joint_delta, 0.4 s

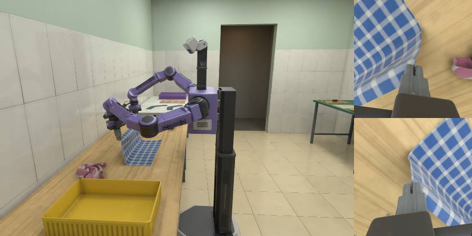R joints 133 25 21 84 -8 -75 157, 548 -259 169, -12 11 -99, -84 52 16, 2. L joints 74 36 114 84 -49 -130 -133, 548 169 169, -12 -10 -99, 70 69 -16, 2. Torso joints 732. Base. Camera 89 1448 616, 8 -97 -24, -100 -8 -1

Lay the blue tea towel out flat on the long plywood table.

R366427496353485577517502 L448406529346295594407498 B500500500
